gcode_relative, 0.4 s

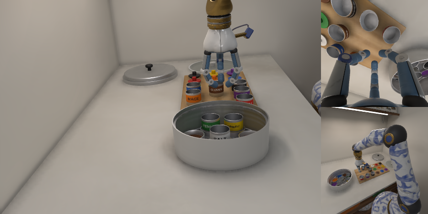R 502 121 92, 0 -7 -100, 1 100 -7, 25, tips 0 -21 146, 17 10 147, -17 10 146. Base. Camera 547 1025 388, 13 -92 -37, -99 -10 -10

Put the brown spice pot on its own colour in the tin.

G91 G1 X4.6 Y-71.9 Z-11.6 A-0.2 B-0.1 C8.4 S24.9
